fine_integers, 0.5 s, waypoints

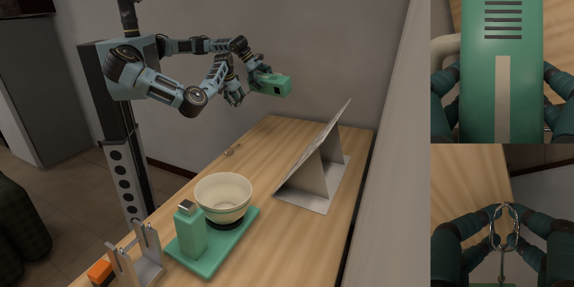R 466 108 211, 22 22 -95, -73 69 -1, 6, tips 19 -8 129, 19 14 130, -19 13 130, -19 -10 130. L 613 171 286, 56 -15 -82, -67 -66 -34, 64, tips 19 40 131, 19 -41 131, -19 -41 131, -19 40 131. Base. Camera 459 -1097 625, -8 88 -47, 100 5 -8
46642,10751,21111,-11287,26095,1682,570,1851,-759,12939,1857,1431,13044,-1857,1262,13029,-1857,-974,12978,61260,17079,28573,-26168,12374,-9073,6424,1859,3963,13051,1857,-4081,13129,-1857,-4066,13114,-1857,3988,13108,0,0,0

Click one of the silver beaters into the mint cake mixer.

47945,11993,21529,-11325,26181,1627,0,1851,2740,10094,1857,-3565,7946,-1857,-3636,8126,-1857,3605,8192,61177,17065,28795,-26138,12364,-9122,4942,1859,-539,11445,1857,2294,9527,-1857,2304,9411,-1857,-2305,9605,9,1,2
